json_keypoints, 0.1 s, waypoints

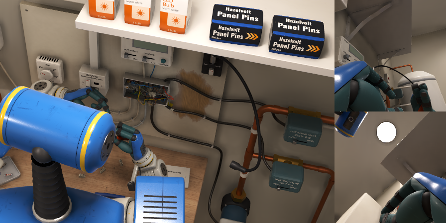R 492 -49 318, 16 91 37, -6 -37 93, 0, tips 14 40 123, 18 51 125, 6 44 65. L 556 -27 306, -53 -77 -35, -23 53 -82, 10, tips 15 -29 124, 15 -65 125, 6 -43 74. Camera -590 -215 1515, 70 0 -71, 6 -100 6
{"right": {"points": [472.7, -158.9, 273.1, 492.8, -45.6, 308.3, 491.6, -52.9, 326.9], "thumb": [14.3, 39.9, 123.0], "index": [17.9, 50.9, 125.0], "middle": [6.3, 44.2, 64.6]}, "left": {"points": [619.6, 65.1, 347.4, 552.4, -19.7, 293.5, 559.3, -35.3, 317.7], "thumb": [14.9, -29.5, 124.0], "index": [15.3, -64.7, 125.0], "middle": [6.4, -43.5, 73.9]}}

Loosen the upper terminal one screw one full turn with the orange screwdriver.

{"right": {"points": [464.6, -158.1, 273.2, 484.4, -44.8, 308.6, 483.2, -52.1, 327.2], "thumb": [15.3, 41.4, 122.8], "index": [17.7, 49.0, 124.1], "middle": [6.3, 44.2, 65.6]}, "left": {"points": [611.5, 54.7, 339.6, 543.3, -29.9, 286.7, 550.2, -45.4, 310.6], "thumb": [15.0, -29.7, 124.0], "index": [15.4, -64.7, 125.0], "middle": [6.3, -42.9, 72.8]}}
